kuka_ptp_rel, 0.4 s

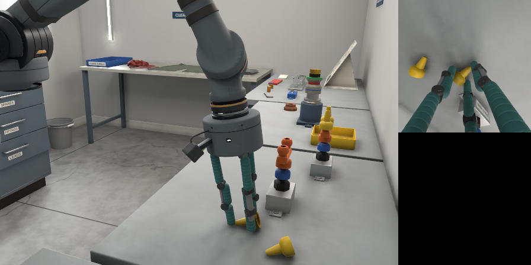R joints 41 35 47 106 -8 20 -87, 277 -512 21, 3 -17 -99, -14 97 -17, 37. Torso joints 813. Camera -302 -646 369, 89 35 -30, 37 -93 1

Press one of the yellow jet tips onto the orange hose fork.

PTP_REL {A1 0.04, A2 -0.05, A3 0.07, A4 -0.09, A5 -0.01, A6 0.06, A7 -0.02}
GRIP(0.0)
